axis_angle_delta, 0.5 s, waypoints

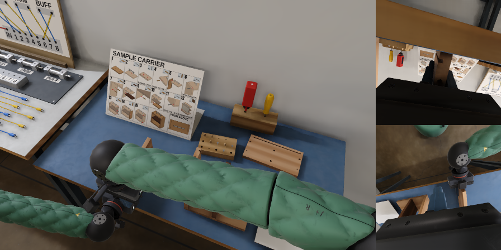R 595 -37 232, 0 0 -100, 0 100 0, 0. L 741 61 38, 97 3 -26, -2 100 1, 21. Base. Camera 363 -307 931, 60 24 -76, 38 -93 0

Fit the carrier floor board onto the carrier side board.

right position: 0.0 0.0 0.8; rotation: -0.62 -0.68 -0.39 0.1
left position: -0.1 -0.1 2.2; rotation: -0.72 0.42 0.55 0.3; gripper: 0.0
base: 0.0 0.0 0.0
